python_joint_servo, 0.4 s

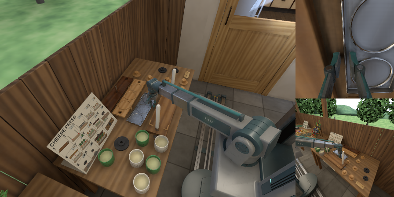R joints 31 75 114 115 0 -75 -118, 618 -345 23, 0 0 -100, 100 -7 0, 17. Torso joints 682. Base. Camera 328 480 1030, 25 -64 -73, -93 -36 -1
arm.servo_j([0.548, 1.304, 0.114, 0.115, 0.004, -1.303, -2.051])
arm.gripper.move(0.017)
torso.move(0.682)
base.move(0.000, 0.000, 0.000)

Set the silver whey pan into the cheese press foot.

arm.servo_j([0.548, 1.298, 0.115, 0.115, 0.004, -1.297, -2.050])
arm.gripper.move(0.000)
